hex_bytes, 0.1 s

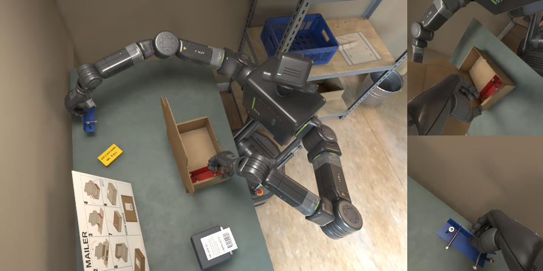R -408 1065 635, 12 99 3, -96 12 -26, 3, tips 16 39 125, 22 57 125, 4 57 125, -12 56 121, -27 54 110. L 154 994 368, -28 93 -23, 35 -12 -93, 18, tips 15 -30 124, 21 -63 125, 4 -63 126, -12 -64 122, -27 -66 109. Base. Camera 1960, 8 88 46, 100 -9 0

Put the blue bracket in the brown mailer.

7FF79777D800800800FFF800800800800800800800800800800800800800800800800800800800800800CEF800800800800800800800800800800800800800800800800800800
